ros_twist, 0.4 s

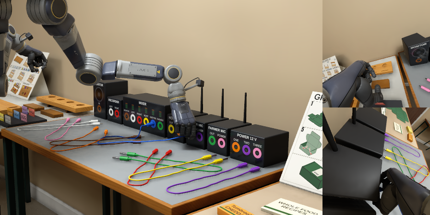R 526 -386 34, 19 24 -95, -29 -91 -29, 0, tips 14 36 105, 19 57 108, 6 45 63, -10 43 56, -22 42 51. L 355 419 214, 21 -13 -97, -92 -36 -15, 12, tips 17 -28 106, 17 -66 108, 6 -43 74, -10 -40 66, -21 -39 60. Base. Camera -677 -1670 504, 63 75 -20, 77 -64 0

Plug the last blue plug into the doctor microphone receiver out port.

right_twist: {linear: {x: -0.006, y: -0.003, z: -0.001}, angular: {x: 0.00, y: 0.00, z: 0.00}}
right_gripper: {position: 0.000}
right_thumb: {thumb_x: -0.004, thumb_y: 0.001, thumb_z: -0.005}
right_index: {index_x: 0.001, index_y: 0.000, index_z: 0.004}
right_middle: {middle_x: 0.000, middle_y: 0.000, middle_z: 0.000}
right_ring: {ring_x: 0.000, ring_y: 0.000, ring_z: 0.000}
right_little: {little_x: 0.000, little_y: 0.000, little_z: 0.000}
left_twist: {linear: {x: 0.000, y: 0.000, z: 0.000}, angular: {x: 0.00, y: 0.00, z: 0.00}}
left_gripper: {position: 0.012}
left_thumb: {thumb_x: 0.000, thumb_y: 0.000, thumb_z: 0.000}
left_index: {index_x: 0.000, index_y: 0.000, index_z: 0.000}
left_middle: {middle_x: 0.000, middle_y: 0.000, middle_z: 0.000}
left_ring: {ring_x: 0.000, ring_y: 0.000, ring_z: 0.000}
left_little: {little_x: 0.000, little_y: 0.000, little_z: 0.000}
cmd_vel: {linear: {x: 0.000, y: 0.000}, angular: {z: 0.000}}
